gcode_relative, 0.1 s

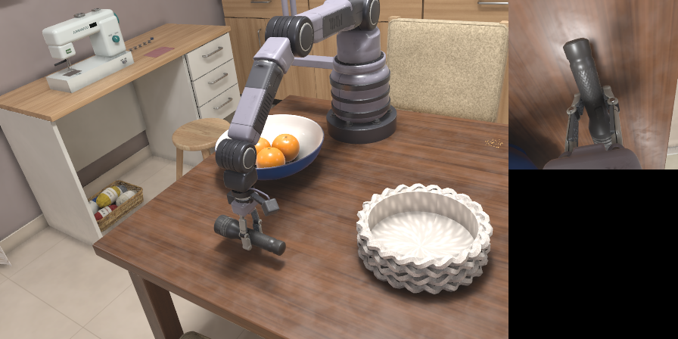R 597 31 47, 0 0 -100, 100 0 0, 28. Camera 1157 557 678, -64 -56 -52, -58 80 -15

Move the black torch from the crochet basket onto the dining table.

G91 G1 X0.8 Y-0.7 Z-6.7 A0.0 B0.0 C0.0 S0.0
